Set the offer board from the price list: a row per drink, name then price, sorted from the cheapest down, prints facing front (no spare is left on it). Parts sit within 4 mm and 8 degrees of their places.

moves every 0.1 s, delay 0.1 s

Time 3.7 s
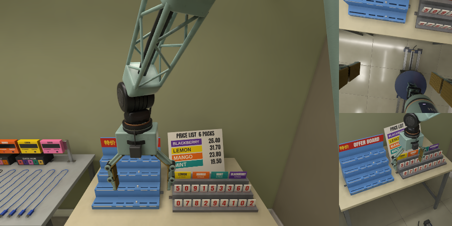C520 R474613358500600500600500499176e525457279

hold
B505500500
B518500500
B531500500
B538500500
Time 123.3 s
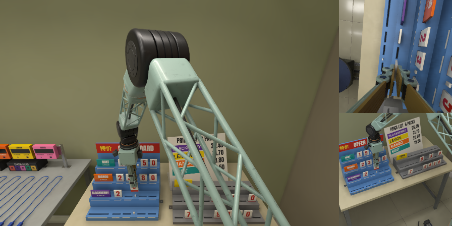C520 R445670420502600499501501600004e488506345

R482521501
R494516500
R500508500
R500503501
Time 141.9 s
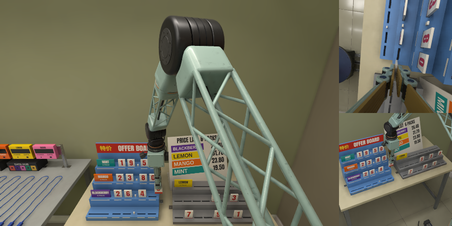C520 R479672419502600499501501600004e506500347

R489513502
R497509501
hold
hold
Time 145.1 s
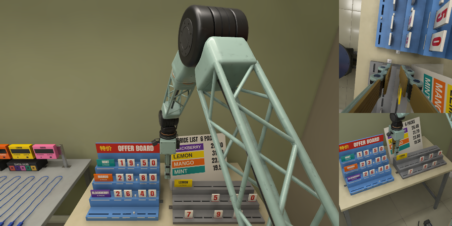C520 R502660430499600500501500600024e525495348

R542523515
R535528513
R522531508
R511529504
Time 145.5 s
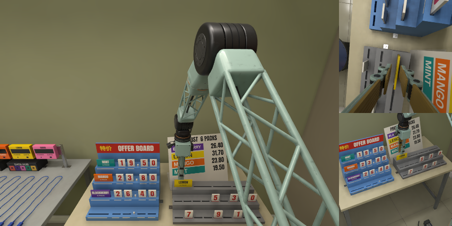C520 R519670436498600499501501600024e533502357

R503523501
R500516500
R499508499
hold
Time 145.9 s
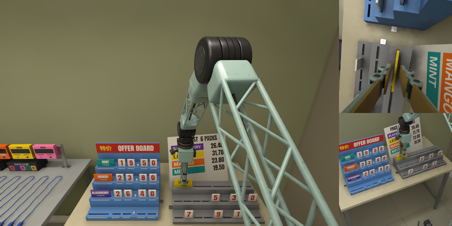C520 R520680437499600500501500600024e532506360

hold
hold
R500500500500500500476
hold
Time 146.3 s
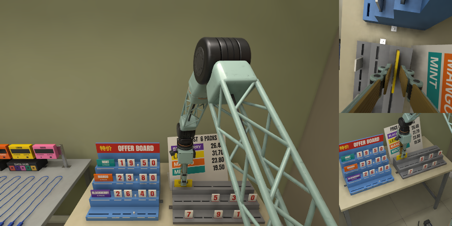C520 R520680437500600500501500600023e532506360

hold
hold
hold
hold
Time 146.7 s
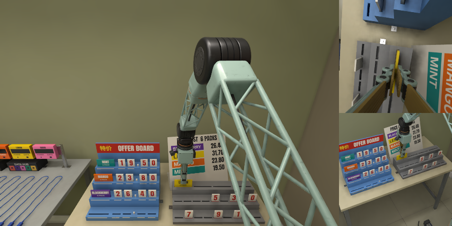C520 R520680437500600500501500600004e532506360

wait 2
R500492500
R499482500
R498468499
R495460499
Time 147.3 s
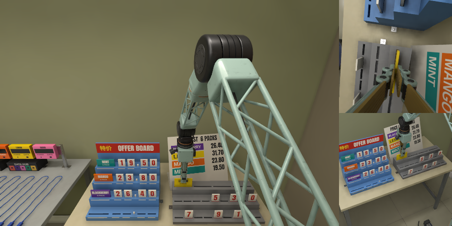C520 R520674437499600500501500600004e532501356

R486453496
R476455494
R465463491
R456474489
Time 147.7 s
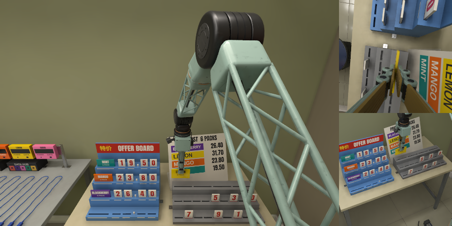C520 R512654435500600501501499600004e528492345

R450486487
R448495486
R447503486
R448507486
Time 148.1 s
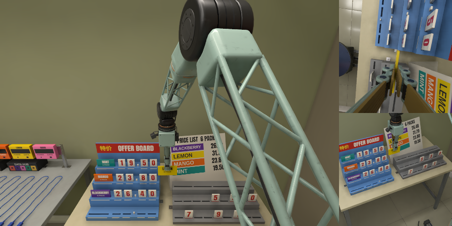C520 R490649429501600500501500600004e516491341

R448509487
R448511487
R448512487
R448513486
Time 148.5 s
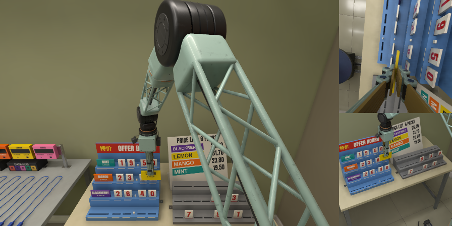C520 R467653423501600500501500600004e502494340

R449514486
R449515487
R449516487
R449517487
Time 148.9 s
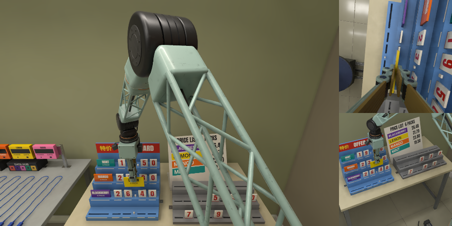C520 R444659417501600500501500600004e488501339

R450518487
R451520487
R452523488
R454526488
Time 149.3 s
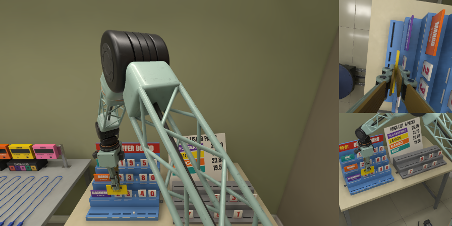C520 R422668411501600500501500600004e474509339

R456530488
R460533490
R470536493
R481535495
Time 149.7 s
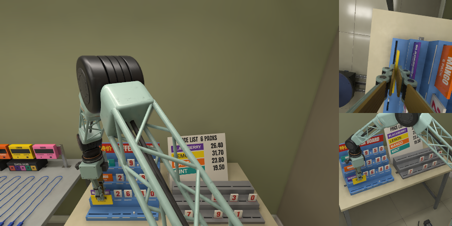C520 R404681406501600500501500600004e461522340

R491527498
R497517500
R501508501
R501502501
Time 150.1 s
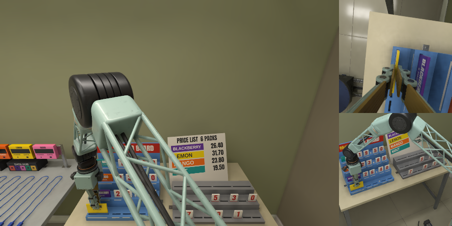C520 R400692405500600500500500600004e458527341

hold
hold
R501502500
R501505499
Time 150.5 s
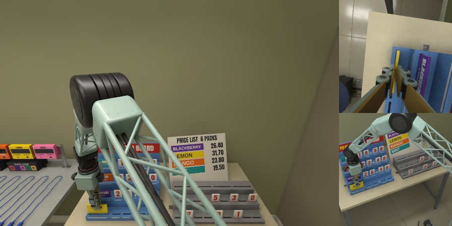C520 R400692406500600500501500600004e458527342

R500509500
R500511500
R500510500
R500507500
